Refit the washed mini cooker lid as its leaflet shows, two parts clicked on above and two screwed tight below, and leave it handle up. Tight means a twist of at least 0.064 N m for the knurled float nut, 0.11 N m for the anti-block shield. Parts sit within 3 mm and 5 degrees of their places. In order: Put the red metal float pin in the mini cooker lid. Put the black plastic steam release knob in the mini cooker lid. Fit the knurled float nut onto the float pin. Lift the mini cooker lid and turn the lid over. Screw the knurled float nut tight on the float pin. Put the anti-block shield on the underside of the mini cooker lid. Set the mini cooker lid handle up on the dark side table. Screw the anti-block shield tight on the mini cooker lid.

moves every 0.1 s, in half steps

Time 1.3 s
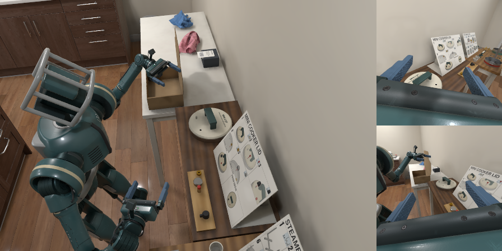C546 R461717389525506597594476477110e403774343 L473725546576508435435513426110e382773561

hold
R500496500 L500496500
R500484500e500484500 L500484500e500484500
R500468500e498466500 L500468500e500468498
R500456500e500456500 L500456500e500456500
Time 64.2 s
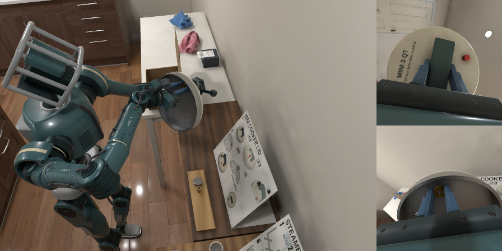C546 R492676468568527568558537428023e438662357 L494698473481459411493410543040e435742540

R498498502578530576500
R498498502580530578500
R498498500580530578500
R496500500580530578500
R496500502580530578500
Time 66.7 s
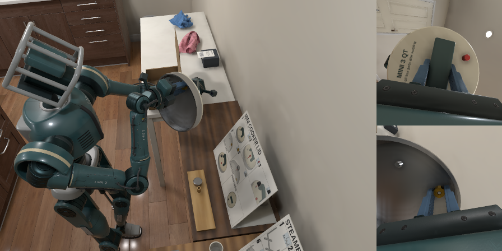C546 R492676468568527568540409496023e444729400 L494697473481459411493410543040e435742540

hold
hold
hold
hold
hold
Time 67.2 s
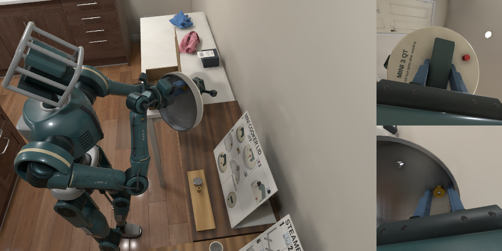C546 R492676468568526568540408496034e444729400 L494698473482459411493410543040e435742540

R498500500498498498500
R500502502474490476500
R504502504444478444500
R502500504428472428500
R500500502424472426500
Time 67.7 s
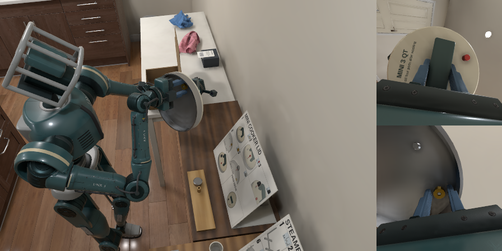C546 R493676469568526568497408539034e447725391 L494698473481459411493410543040e435742540

R498498500424472426500
R498500500424470426500
R498500498424470426500e508440440
R498498498424472426500
R498498500424470426500
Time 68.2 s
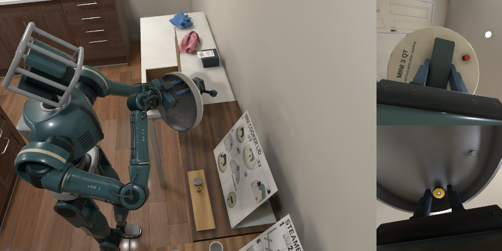C546 R493676469568526568435479573034e450710374 L494698473481459411493410543040e435742540

R496500500424470426500
R498500498424470426500
R498498500424470426500
R498498500424472426500
R498498500424472426500
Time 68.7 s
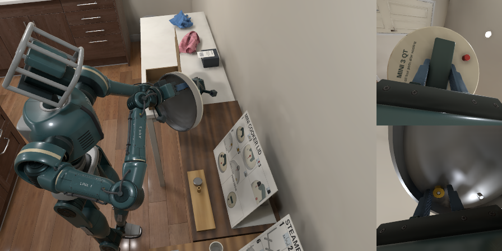C546 R492676469568526568438571534034e449694364 L494697473481459411493410543040e435742540

R498498500424470426500
R498500498424470426500e484438478
R498500498424472426500
R498498500424472426500
R498500502424470426500
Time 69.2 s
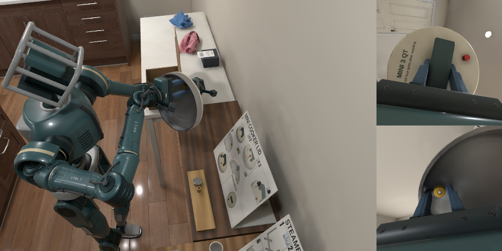C546 R492676469568527568503592461034e444677359 L494698473481459411493410543040e435742540

R500500500424470426500
R500500498424470426500
R500498498426470426500e472434500
R498500500424470426500
R498500500424472426500
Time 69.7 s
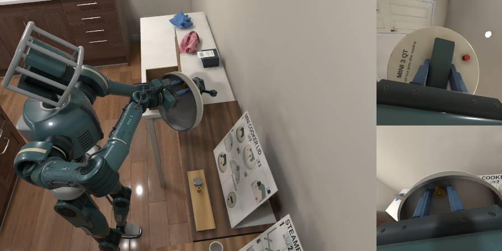C546 R492676469568526568565521427034e437660358 L494697473481459411493410543040e435742540

R498500500424472426500
R500500500424470426500
R500498500424470426500
R498498498426472428500
R498500498424472426500
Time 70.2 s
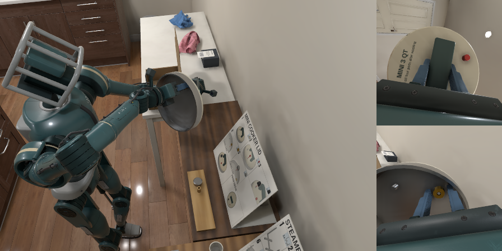C546 R492676469568526568562429466034e428644363 L494698473481459411493410543040e435742540

R498500500426472428466
R500500500450480452500
hold
hold
hold
R498498500500500500500
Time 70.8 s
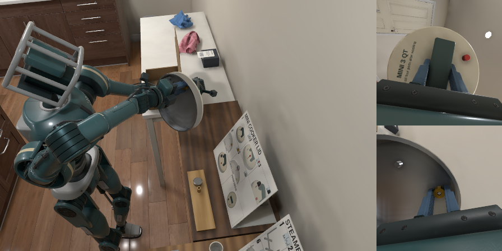C546 R493676469568527569540408496023e422637368 L494698473482459411493410543040e435742540

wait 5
L498496498
hold
hold
R500500500534514532500
R498500500568526566500
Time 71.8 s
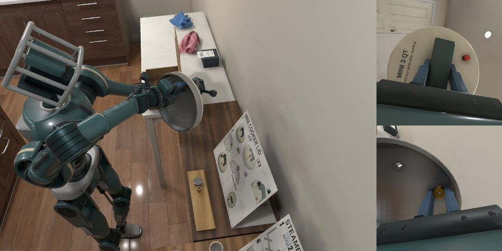C546 R492675469568527568548414486023e424638367 L494697473482458411493410543040e435742540

R500500500578530576500 L498496498
R500500500578530576500
R498500502578530576500
R498500502578530576500
R500500502578530576500
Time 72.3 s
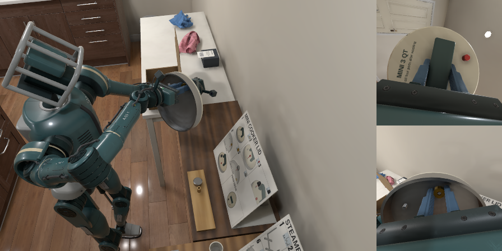C546 R492676469568527568571498430023e434654359 L494697473481458411493410543040e434742540

R500500500580530578500
R498500502580530578500
R498500502578530576500
R498500502578530576500
R498500502580530578500
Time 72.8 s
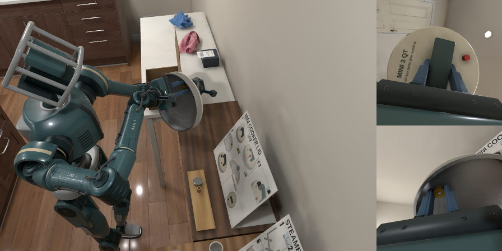C546 R492676468568527568518584449023e443673358 L494697473481458411493410543040e434742540

R498498502580530578500 L500494498498500500500
R498498502578530576500e518558514
R498500502578530576500 L502496496496498500500
R498500502580530576500 L502496496494498498500
R500500502580528576500 L504496494494498496500
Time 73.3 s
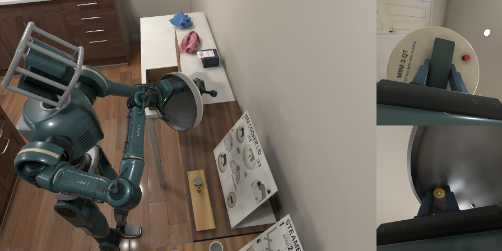C546 R492676468568527568445580524023e448690363 L494697473481457412490411545040e435743539

R500500502580528576500e510556528 L504496494492496496500
R500500502580530578500 L504498494492496496500
R498500502578530578500 L504496494492498496500
R500500502580530576500 L504496492492496494500
R500500502580530576500 L504496492490496494500
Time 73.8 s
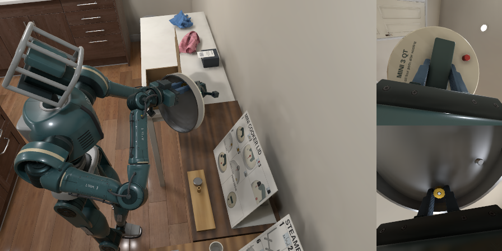C546 R493676469568527568432490573023e450707372 L495697472480452414483416551040e436744535

R500500502580528576500 L504496492492498494500
R500498502578528576500 L504494494494498496500
R500500500578530576500 L502496494494496496500
R500500502580530578500e488548562 L502496496494498496500
R500500502580530578500 L500494496496498498500
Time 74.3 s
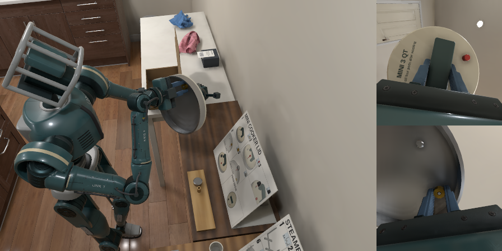C546 R493677469568527568492410543023e448723388 L497698471479448417477420555040e437745531

R500498500574528572500
R500500502546518544500 L498496498
R500500502
R500500500502502502500
R500500500500500500500 L498496496498500500500
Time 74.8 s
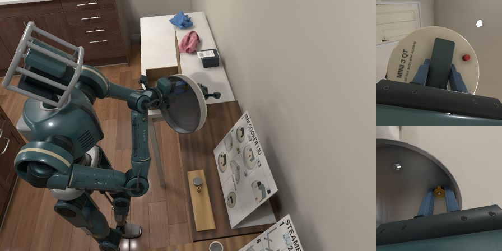C546 R493677468568527568529405508023e445728398 L497697470480448417476420556040e437745531

hold
hold
L498498500500500500535
hold
hold
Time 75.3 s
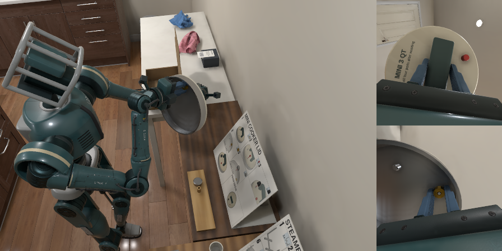C546 R493678469568528568530405509023e445728398 L497697471480448417476421556050e437745531

hold
hold
hold
L500502502
L504510514
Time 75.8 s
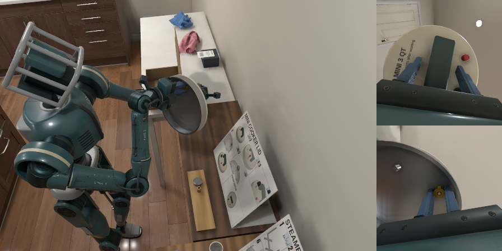C546 R493677469568527568529405509023e445728397 L497697470480448417476421556075e437745531

L508520532
L514534556502500500500
L520534568504502502470
L526490548514506512500
L532442518526512524500
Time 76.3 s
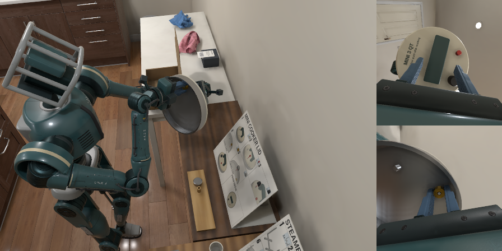C546 R493677469568527568529405509023e445728398 L502702484480451415481417553063e439741535

R496496498 L532416498532514530500
L528416492530512530500
L520436494522508522500
L514456498516504514500
L506478498508502508500
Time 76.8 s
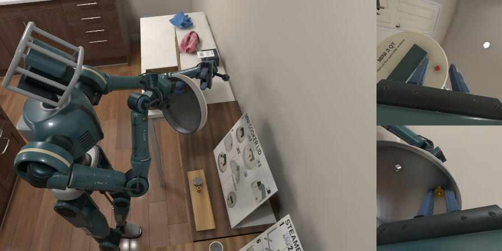C546 R493677469568527568529405509023e445728398 L509684483481467407506405532045e448724539

hold
hold
hold
L488496490502500498489
L476490478502500496500
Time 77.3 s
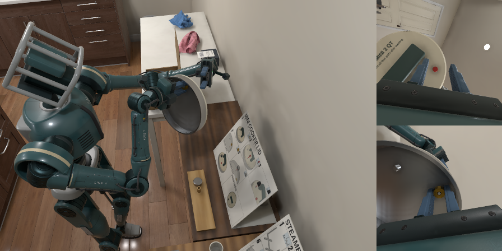C546 R493677469568527568529405509023e445728398 L508682482481469407507405531045e448723539

L466486468502500494500
L464486464502500494500
L468488470502500496500
L474492476
L478494482
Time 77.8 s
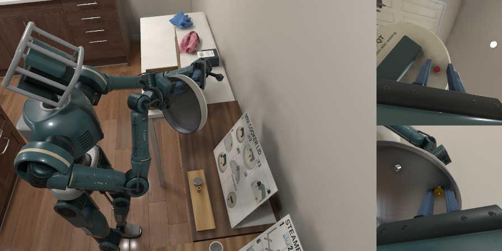C546 R493677469568527568529405509023e445728398 L500679474480471406503404529034e445726541

L482494486
L490496492
hold
hold
L500500500500500500466
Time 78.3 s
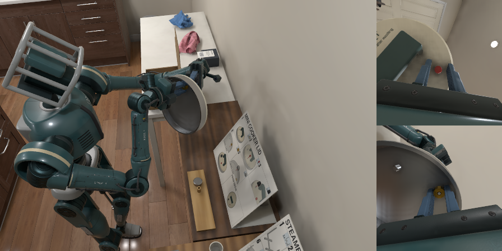C546 R493677469568527568529405509023e445728398 L498679472480471406503404529034e444727542

hold
hold
hold
L498498500
hold
R498496500508502506500
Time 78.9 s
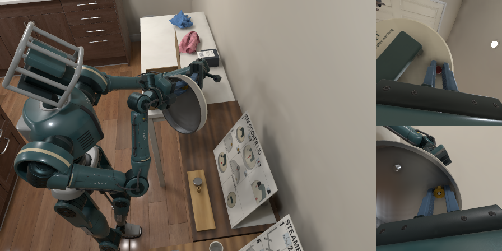C546 R493677469568527568529405509023e445728398 L498679471480471406503404529014e444727542

R500496500518508516500
R500498500526510524500e496504512
R500498500530510528500e500500498
R498498498530512528500
R498496498528512526500e496506516
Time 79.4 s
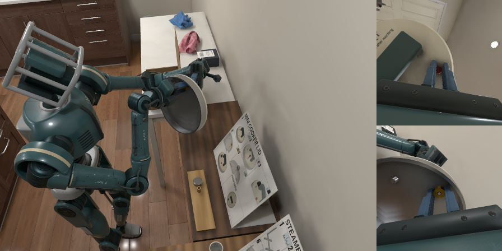C546 R493677469568527568549414485023e444729400 L498679471480471406503404529014e444727542

R498496500528510526500e500500502
R500496500530510528500e500500502
R500496498530512528500
R500498498530512528500
R500498500522510520500
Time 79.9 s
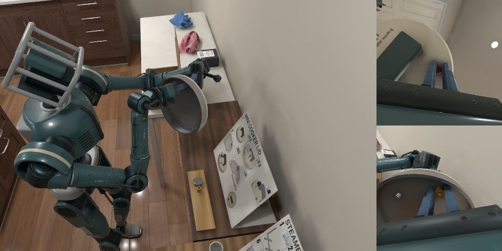C546 R493677469568527569567438459022e443731404 L498679471481471406503404529014e444727542

hold
R498498498502502502500
hold
hold
R500498500510504508500
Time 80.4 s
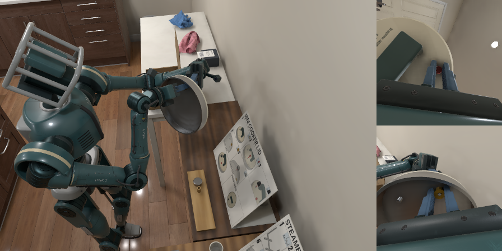C546 R493677469568527568568442455021e442731406 L498679471480471406503404529014e444727542

R500498500518506516500
R500498498514506512500
hold
hold
L498498500500500500526
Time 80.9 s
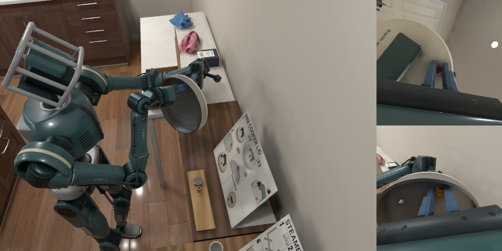C546 R493677469568526569571452449021e441732409 L498679471480471406503404529014e444727542

hold
hold
hold
hold
hold
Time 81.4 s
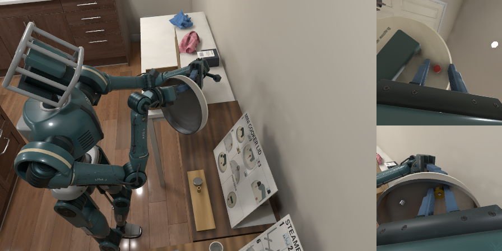C546 R493677469568527568571452448021e441732409 L498679472480471406503404529040e444727542

L500500502
L512504512
L528510528500500498530
L546520546498500498500
R498496500 L552530558496498496500
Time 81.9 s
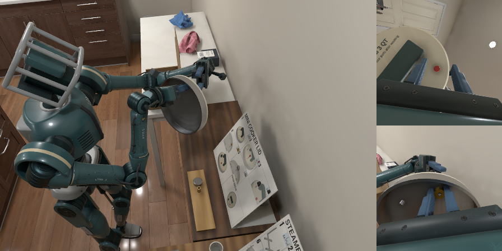C546 R493677469568527568571452448021e441732409 L506682480480471406502405530057e446725540

L524556544484494484500
L488582524474490474500
L468592514470490470500
L466586512470490470500
L472568508476492476500
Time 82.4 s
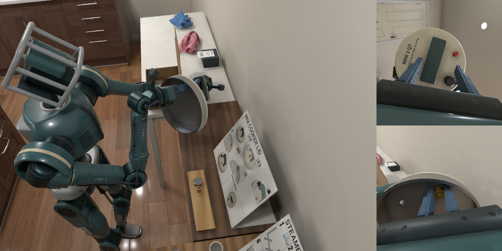C546 R493677469568527568571452448021e441732409 L502703486479454414477417550070e440738537

L482546504484496484500
L490522502492498492500
hold
hold
hold
L494490484
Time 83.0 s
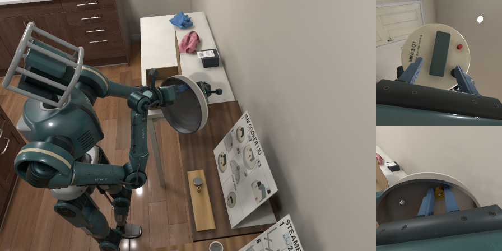C546 R493677469568527568571452448021e441732409 L500708486478450416472421554070e438742535

L488480468502500500500
L484474456504500502500
L484470452
L486474456502498502500
L488480464502498500460
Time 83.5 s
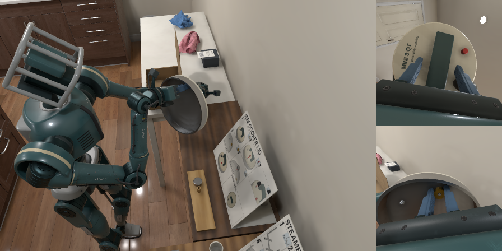C546 R493677469568527568571452448021e441732409 L497701475479452415472419552070e436744534

L494488480500500500460
L498494494500500500460
L498498500500500500460
L498500502500500500460
L498500502500500500460
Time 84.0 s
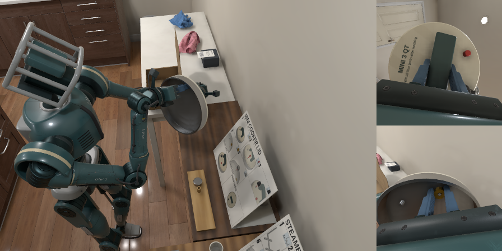C546 R493677469568527568571452448021e441732409 L496700472479452415472419552040e436744534

hold
R498496500500500500500 L496498504504502504500
L492496508510504510500
L486494514518506518500
L482492518524508526500
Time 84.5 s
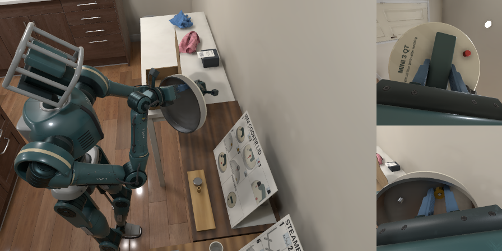C546 R493677469568527568571452448021e441732409 L494699474480458412480413546040e435743539

L480488520526508528500
L482484520526508526500
L486484514520506522500
L492486508512504514500
L496490504504502508500
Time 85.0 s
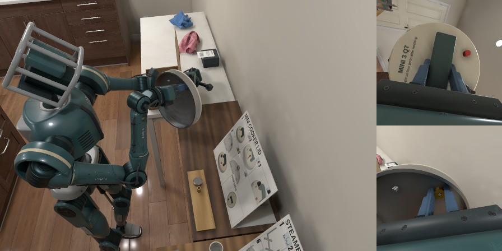C546 R493676469568526568571452448021e441732409 L490697479482474405502404526040e432735550

hold
hold
R500502500500500500515
hold
hold
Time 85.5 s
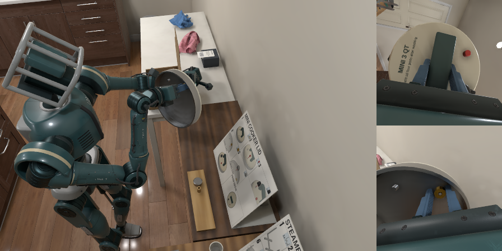C546 R493677469568526568571452448032e441732409 L490697479482474405504403525040e432735551

hold
R496500496
R482494484
R466486466
R446478446e508494480
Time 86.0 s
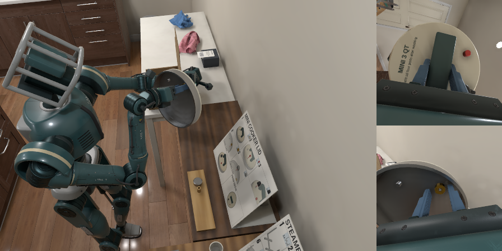C546 R489675465568526568571452448036e441732408 L490697479482474405503403525040e432735551

R436474428494498500526e520480458
R466488412468492502500e536450432
R508504404440484502500e542424414 L496496498
R540512404426474502500e538402382 L482498500
R552518406422466504500e522390358 L464496504
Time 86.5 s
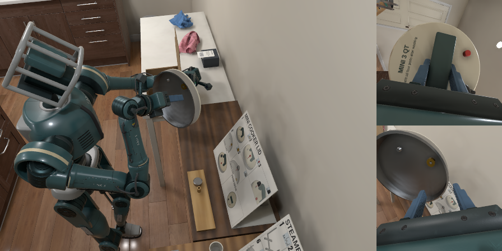C546 R486674442560551561575438478062e450717387 L489697479482474405503403526040e431735552

R554518404422462506500e502380364 L442496506
R552516402426456510500e488374392 L428494506
R552516404432452514500e480374426 L436496506
R552516406436446516500e480380464 L456496506
R548520414442440518500e480392494 L478496502
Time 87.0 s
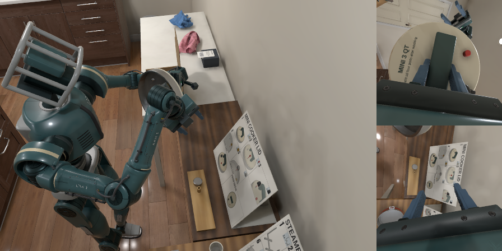C546 R501678416532589533572455552062e447684362 L473696480482474405503403525040e419736560

R540526428448434516500e484408514
R528534454458426508500e488436518 L500496500
R516544480466420500500e490460510
R506554504476416494500e498492500 L500498500496500502500
R498558518482416494500e502516494
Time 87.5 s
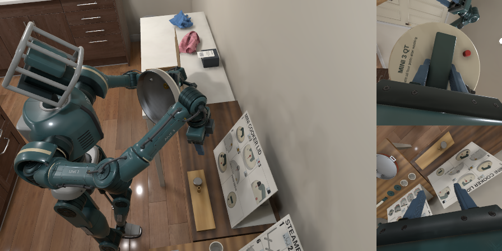C546 R507689406513598513518485597062e444669364 L473696480482474405504403526040e418737560

R494562524486414494500
R494562526488414494500
R494560526488414494500
R494560526488414494500
R492560526488414494500
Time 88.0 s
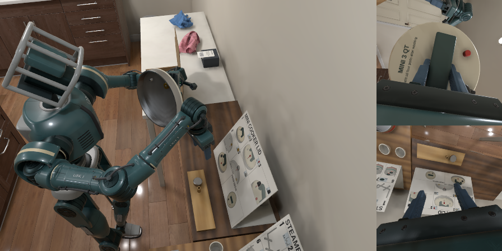C546 R506706413510599510440498580062e447678363 L473697480482474405504404526040e418737560

R492560524488414496500e506526502
R492560524490414496500e506520504
R494560526490414496500
R494560526490414496500
R494558524490414498500
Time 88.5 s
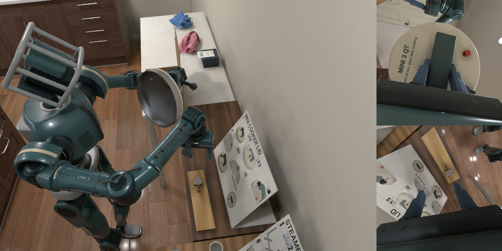C546 R504722420507599507401507511062e448686365 L473696480482474405504404526040e418737560

R492560524490414498500
R492560524492414498500
R494558524492414498500e506522514
R494558524492414498500e506520516
R494560524494414500500e508522518
